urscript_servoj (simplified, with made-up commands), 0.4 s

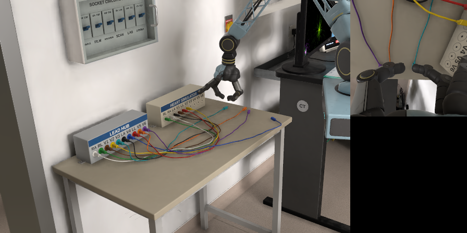R joints 61 47 30 107 -44 31 17, 585 -421 75, 9 -7 -99, 94 -33 11, 15, tips 0 -20 158, 30 125 157, 0 18 160, -30 125 157. Torso joints 571. Base. Camera 259 1490 799, 27 -88 -38, -96 -27 -6
servoj([1.0709, 0.8267, 0.5188, 1.8618, -0.7720, 0.5368, 0.2885])
rq_move(230)
set_thumb([0.000, -0.020, 0.158])
set_index([0.030, 0.125, 0.157])
set_middle([0.000, 0.018, 0.160])
set_ring([-0.030, 0.125, 0.157])
set_torso([0.571])
set_base([0.000, 0.000, 0.0000])

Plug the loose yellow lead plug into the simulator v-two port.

servoj([1.0043, 0.8632, 0.4225, 1.7280, -0.6656, 0.6358, 0.5170])
set_thumb([0.000, -0.021, 0.158])
set_index([0.030, 0.121, 0.160])
set_base([0.000, 0.000, 0.0002])
